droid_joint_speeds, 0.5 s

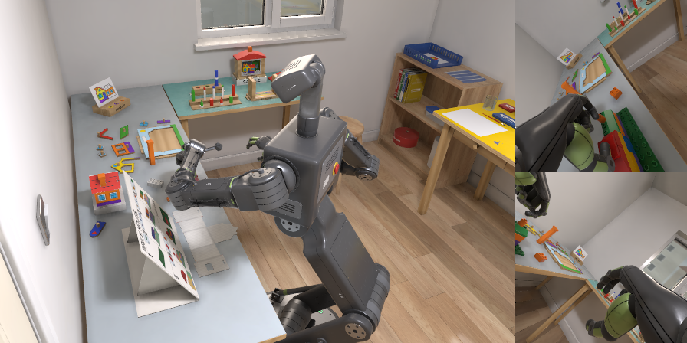R joints -39 31 10 131 -39 -31 60, 379 -382 110, 64 -30 -71, 73 -6 68, 55, tips 15 12 124, 24 81 125, 6 81 125, -10 40 66, -22 39 60. L joints 67 2 -82 71 39 -51 40, 556 -140 92, 10 -7 -99, -79 60 -13, 27, tips 16 -18 107, 16 -75 108, 7 -44 74, -10 -40 66, -22 -39 59. Torso joints 396. Base. Camera -340 1080 1109, 36 -75 -56, -89 -45 3

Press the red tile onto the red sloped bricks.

[0.00, 0.00, 0.00, 0.00, 0.00, 0.00, 0.00, 0.43, 0.000, 0.000, 0.000, 0.000, 0.000, 0.000, 0.000, 0.000, 0.000, 0.000, 0.000, 0.000, 0.000, 0.000, 0.000, -0.04, -0.02, -0.01, -0.05, -0.03, 0.04, -0.01, 0.72, 0.000, 0.000, 0.000, 0.000, 0.000, 0.000, 0.000, 0.000, 0.000, 0.000, 0.000, 0.000, 0.000, 0.000, 0.000, 0.000, 0.000, 0.000, 0.000]
